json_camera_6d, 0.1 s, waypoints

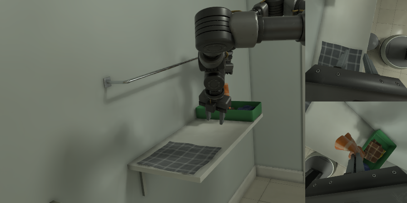R 324 -78 1540, -8 92 39, -28 -39 88, 3. L 245 68 1248, 15 73 67, 83 28 -49, 44. Base. Camera 1339, -12 -97 -23
{"right": {"position": [0.324, -0.078, 1.540], "rotation": [-0.956, 0.035, -0.292, -0.282, -0.393, 0.875], "gripper": 0.003}, "left": {"position": [0.245, 0.068, 1.248], "rotation": [0.543, -0.624, 0.562, 0.827, 0.280, -0.488], "gripper": 0.044}, "base": [0.000, 0.000, 0.000]}

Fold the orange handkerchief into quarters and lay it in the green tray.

{"right": {"position": [0.328, -0.089, 1.562], "rotation": [-0.904, 0.055, -0.424, -0.404, -0.434, 0.805], "gripper": 0.006}, "left": {"position": [0.245, 0.068, 1.248], "rotation": [0.543, -0.622, 0.564, 0.828, 0.283, -0.484], "gripper": 0.044}, "base": [0.000, 0.000, 0.000]}
